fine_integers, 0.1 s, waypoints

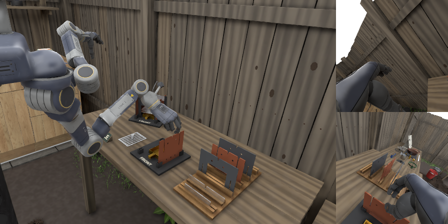R 559 -250 190, 33 -6 -94, 15 -98 11, 19, tips 15 30 124, 24 64 125, 6 64 125, -10 41 66, -22 39 59. L 520 338 449, 47 27 -84, -73 -43 -54, 96, tips 15 12 123, 21 -106 124, 4 -106 125, -13 -107 122, -28 -104 102. Base. Camera -112 -864 695, 65 63 -42, 72 -69 6
55858,-24987,19021,30043,2518,5064,1934,1528,2980,12423,2399,6402,12523,631,6426,12523,-971,4067,6631,-2153,3872,5898,52044,33847,44904,-22737,13066,-3924,9600,1502,1198,12309,2110,-10566,12423,396,-10620,12530,-1255,-10690,12154,-2814,-10437,10222,0,0,0

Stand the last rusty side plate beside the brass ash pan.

56688,-26714,22501,28934,5116,3472,1898,1517,2968,12424,2304,6331,12534,627,6372,12532,-977,4032,6647,-2124,3883,5859,52049,33823,44914,-22745,12882,-3882,9600,1501,1195,12310,2112,-10563,12425,396,-10616,12531,-1257,-10691,12153,-2815,-10435,10223,8,-2,2
